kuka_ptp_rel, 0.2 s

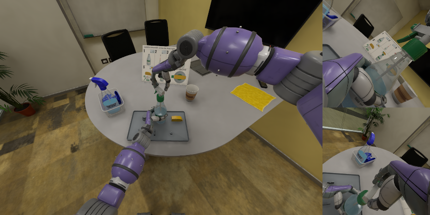R joints 111 29 -87 86 86 -56 2, 572 2 277, 0 -1 -100, 57 82 -1, 40, tips 15 19 125, 24 74 126, 6 74 125, -10 41 66. L joints 28 -1 -18 77 -42 2 128, 577 -6 84, 55 -82 -14, -83 -56 0, 63, tips 16 -11 124, 20 -92 127, 4 -87 126, -13 -89 122. Torso joints 456. Base. Head 0 48. Camera 154 0 590, 67 0 -74, 0 -100 0

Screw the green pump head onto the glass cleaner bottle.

R: PTP_REL {A1 -2.76, A2 -3.88, A3 5.26, A4 -10.94, A5 12.63, A6 -7.99, A7 -29.71}
R: GRIP(39.8)
L: GRIP(48.2)
